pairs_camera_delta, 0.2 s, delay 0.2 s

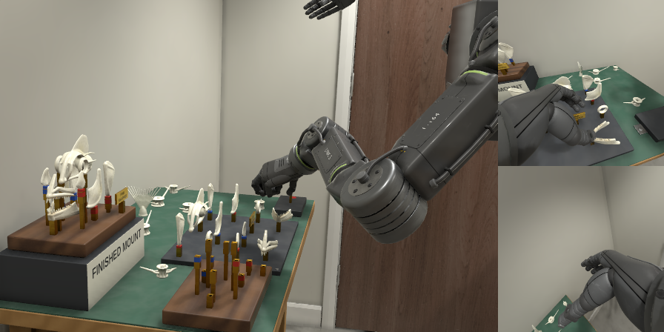R 170 -410 1480, -81 56 -19, -30 -11 95, 81, tips 13 -10 103, 18 89 104, 3 90 105, -11 90 102, -24 88 86. L 60 53 1239, 3 66 75, 99 5 -9, 43, tips 13 -13 104, 20 -68 105, 5 -68 105, -8 -34 55, -18 -33 50. Base. Camera 424, 3 -97 -22

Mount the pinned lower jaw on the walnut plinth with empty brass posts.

R: position x=+0 y=+0 z=+0 rotation rx=+0.1 ry=+0.0 rz=+0.1 | L: position x=+7 y=+26 z=+25 rotation rx=+0.3 ry=-0.2 rz=+0.1 grip=+5 thumb thumb_x=+0 thumb_y=+4 thumb_z=+0 index index_x=+0 index_y=-2 index_z=+0 middle middle_x=+0 middle_y=-2 middle_z=+0 ring ring_x=+0 ring_y=+0 ring_z=+1 little little_x=+0 little_y=+0 little_z=+0 | base forward=+0 left=+0 turn_left=+0.0
